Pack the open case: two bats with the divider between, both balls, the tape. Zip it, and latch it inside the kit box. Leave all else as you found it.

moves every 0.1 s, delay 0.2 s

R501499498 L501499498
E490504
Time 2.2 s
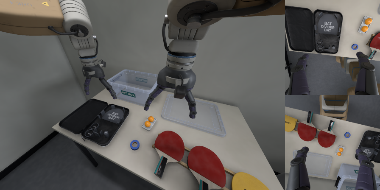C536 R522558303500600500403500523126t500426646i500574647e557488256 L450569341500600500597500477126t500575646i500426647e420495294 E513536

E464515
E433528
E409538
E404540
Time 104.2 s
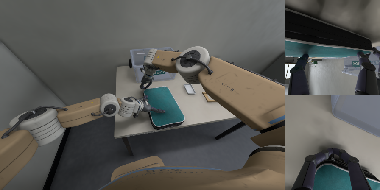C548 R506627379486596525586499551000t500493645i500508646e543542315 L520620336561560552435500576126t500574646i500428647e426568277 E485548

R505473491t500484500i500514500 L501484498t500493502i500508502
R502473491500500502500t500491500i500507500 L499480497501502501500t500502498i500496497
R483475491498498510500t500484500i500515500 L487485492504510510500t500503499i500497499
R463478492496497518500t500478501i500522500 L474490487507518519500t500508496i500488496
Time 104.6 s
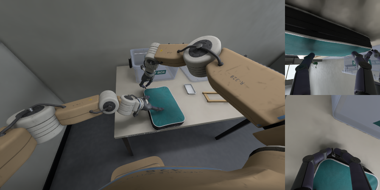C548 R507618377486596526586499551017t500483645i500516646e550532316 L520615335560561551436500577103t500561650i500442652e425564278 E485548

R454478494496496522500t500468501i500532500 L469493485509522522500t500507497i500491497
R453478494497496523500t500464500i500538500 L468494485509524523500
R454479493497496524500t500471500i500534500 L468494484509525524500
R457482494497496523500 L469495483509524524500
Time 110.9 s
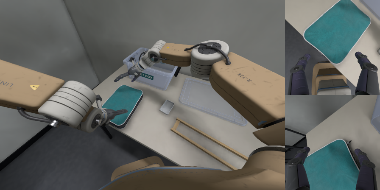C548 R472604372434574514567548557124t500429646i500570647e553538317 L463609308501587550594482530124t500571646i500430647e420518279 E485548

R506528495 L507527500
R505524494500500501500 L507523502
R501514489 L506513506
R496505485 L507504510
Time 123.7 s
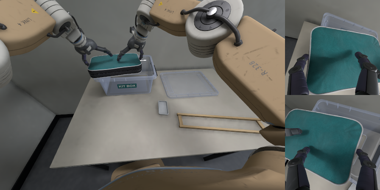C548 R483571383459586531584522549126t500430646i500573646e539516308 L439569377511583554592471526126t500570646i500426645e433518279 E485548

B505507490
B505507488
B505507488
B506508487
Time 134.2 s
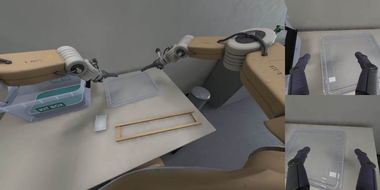C548 R517604401457573554586515548124t500430646i500570647e577534318 L442604371496573569596484522124t500570646i500430647e416532280 E485548

R500532498 L500532498
R500518498 L500518498
L499505498
hold
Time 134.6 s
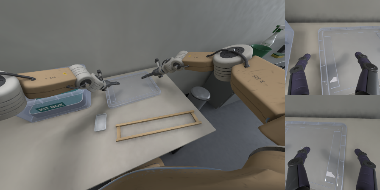C548 R517618401457573554586516548124t500430646i500570647e575543318 L442618371496573569596484522124t500570646i500430647e418541281 E485548

hold
hold
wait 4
R498509497 L500509498
R496520496 L502519499
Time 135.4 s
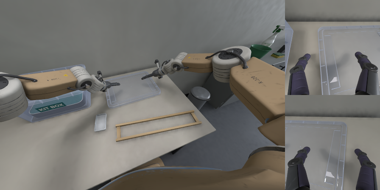C548 R517618401457572554586515548124t500430646i500570647e575543318 L442618371496572569596484522124t500570646i500430647e417541281 E485548

R494524496 L504524500
R493520496 L505521500
R492512495 L507513500
R490504494 L510504501
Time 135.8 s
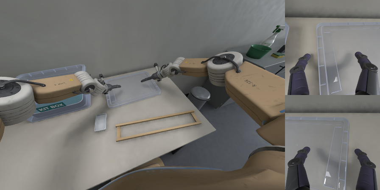C548 R516627400457573554586516548124t500430646i500570647e571550318 L443626372496573569596484522124t500570646i500430647e422548281 E485548

R488499493 L512500502
R488497492 L511497503
R491489494 L507489501i500501500
R495479497500499500500i500494502 L504479499
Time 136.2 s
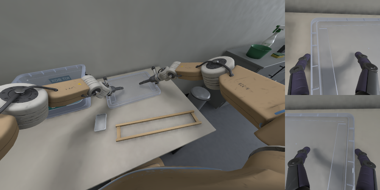C548 R511629398457572554586515548126t500430646i500573645e569551318 L447629374496573569596485522126t500570646i500427646e428551281 E485548

R496464497i500491503 L500464498i500509503
R495452496i500490504 L499453498500501500500i500511503
R490448495500500500500i500488504 L492449498i500513504
R483450494500501500500i500487505 L486450498500502500500i500514504
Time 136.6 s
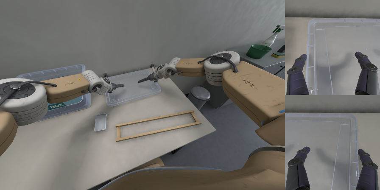C548 R510619398457573554586515548126t500430646i500577644e572541318 L448618374495572569596485522126t500570646i500422644e424541282 E485548

R478453492500502500500i500485505 L480454499500503499500i500514505
R476457490499503500500i500484505 L478457500500504499500i500515505
R473458490499504500500i500483505 L476458500500505500500i500516505
R471456490500504500500i500482505 L474456500500505500500i500517505
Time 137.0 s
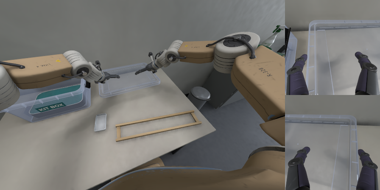C548 R504600396459573555588515545126t500430646i500576644e569530318 L441600374497573569597485520126t500570646i500424644e415529280 E485548

R469455489500503500500i500481506 L472455499500505499500i500518505
R471458489500503500500i500480506 L475459499500505499500i500519506
R480472491i500480506 L486473499i500520506
Ri500479505 L498488499i500521506
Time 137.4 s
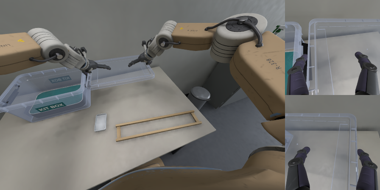C548 R494582393463573557591515540126t500430646i500574645e559520316 L429582375501573569598485514126t500570646i500425645e407519275 E485548

R497497497i500479505 Li500522506
Ri500478505 Li500523506
Ri500478505 Li500524506
Ri500477505 Li500524506 B500503500
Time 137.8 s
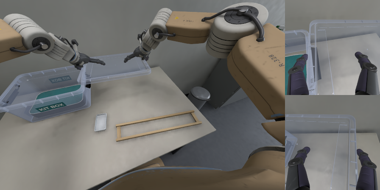C548 R491578392465573558591514538126t500430646i500573645e557519315 L426578375502573568598485513126t500570646i500426645e407518274 E485548

Li500525506 B500512502
Ri500476505 Li500526506 B499523503
Ri500476505 B499535505
Ri500475505 Li500526505 B499544507
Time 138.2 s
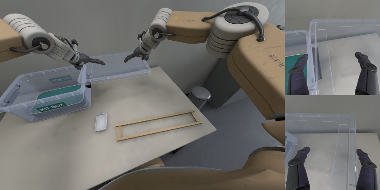C548 R491578392464573558591514538126t500430646i500573646e556519314 L425578375501573568598486513126t500570646i500427646e405518274 E485548

Li500527505 B499552508
Ri500474505 B499558508
Li500527505 B498562509
Ri500473506 Li500527505 B498566510
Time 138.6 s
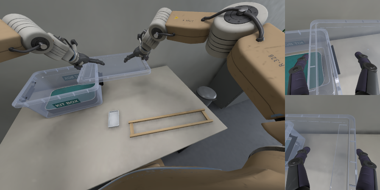C548 R491578392465573558592514538126t500430646i500573646e554519314 L425578375502573568598485513126t500570646i500428646e403518273 E485548

B498566510
Ri500472506 Li500528505 B498565510
B498564510
Ri500471505 B499557509
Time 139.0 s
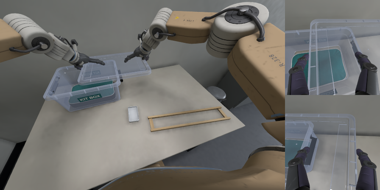C548 R491578392465573558592514538126t500430646i500572646e553519314 L425578375502573568598485513125t500570646i500428646e403518273 E485548

Li500529505 B499550508
Ri500471505 B499542506
Ri500471505 B499532505
Ri500471505 Li500530505 B499523503
